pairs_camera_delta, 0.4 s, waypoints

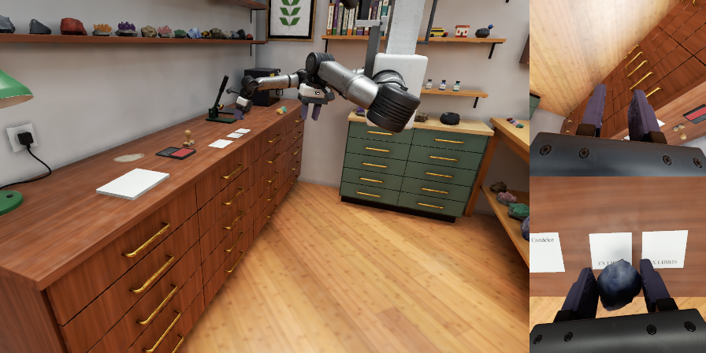R -139 -331 1623, -36 81 46, 23 -40 89, 51. L 158 -216 1066, -13 87 48, -98 -3 -20, 30. Base. Camera 631, 2 -91 -41

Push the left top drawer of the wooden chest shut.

R: position x=-1 y=-1 z=-1 rotation rx=+0.0 ry=+0.0 rz=+0.1 grip=-10 | L: position x=-1 y=+0 z=-1 rotation rx=-0.1 ry=+0.0 rz=+0.0 | base forward=+12 left=+117 turn_left=+5.4
